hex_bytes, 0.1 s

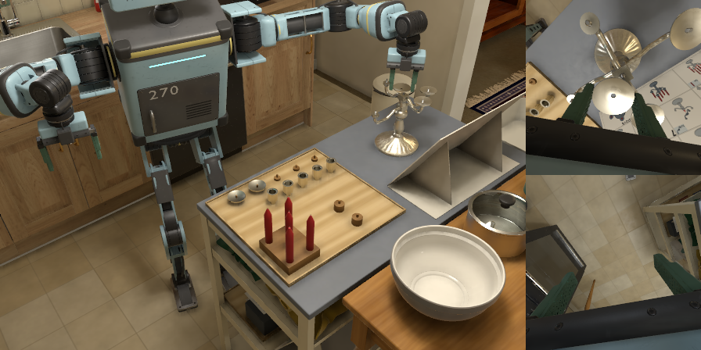R -514 787 1058, 0 100 0, 93 0 37, 110. L 411 836 1460, 0 100 0, 97 0 -23, 55. Base. Camera 1077, -2 63 78, 100 4 0

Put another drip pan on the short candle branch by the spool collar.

80080080080080080000081B806810800800800981800800800
